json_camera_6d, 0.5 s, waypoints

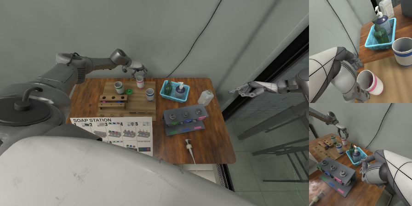R 453 -15 651, -48 70 53, -43 -71 56, 0, tips 27 85 103, 30 114 134, 5 43 70, -11 40 63. L -115 -204 962, 1 53 85, -92 33 -20, 69, tips 12 -8 134, 26 -93 135, 7 -93 136, -10 -44 71. Base. Head 22 58. Camera 847, 0 -53 -85
{"right": {"position": [0.453, -0.015, 0.651], "rotation": [-0.768, -0.040, -0.639, -0.425, -0.714, 0.556], "gripper": 0.000, "thumb": [0.027, 0.085, 0.103], "index": [0.030, 0.114, 0.134], "middle": [0.005, 0.043, 0.070], "ring": [-0.011, 0.040, 0.063]}, "left": {"position": [-0.115, -0.204, 0.962], "rotation": [0.387, 0.783, -0.488, -0.922, 0.332, -0.199], "gripper": 0.069, "thumb": [0.012, -0.008, 0.134], "index": [0.026, -0.093, 0.135], "middle": [0.007, -0.093, 0.136], "ring": [-0.010, -0.044, 0.071]}, "base": [0.000, 0.000, 0.000], "head": [0.382, 1.014]}

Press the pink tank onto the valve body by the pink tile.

{"right": {"position": [0.453, -0.015, 0.651], "rotation": [-0.768, -0.041, -0.640, -0.425, -0.714, 0.556], "gripper": 0.000, "thumb": [0.027, 0.086, 0.102], "index": [0.031, 0.118, 0.132], "middle": [0.006, 0.043, 0.070], "ring": [-0.011, 0.040, 0.064]}, "left": {"position": [-0.115, -0.189, 0.987], "rotation": [0.386, 0.785, -0.485, -0.923, 0.331, -0.198], "gripper": 0.068, "thumb": [0.012, -0.008, 0.134], "index": [0.026, -0.093, 0.136], "middle": [0.007, -0.093, 0.136], "ring": [-0.010, -0.044, 0.071]}, "base": [0.000, 0.000, 0.000], "head": [0.381, 1.014]}
